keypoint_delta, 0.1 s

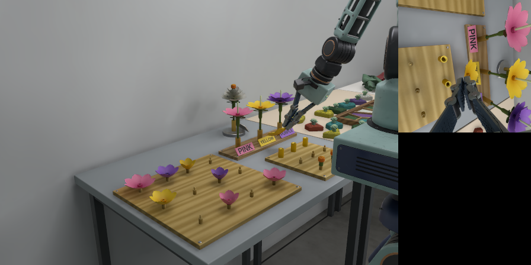R 277 375 1179, -37 85 37, -67 -52 53, 2. Base. Camera 475, -1 32 95, 100 4 0

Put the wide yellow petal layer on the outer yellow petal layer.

R525490499470487501477489493 B500500500
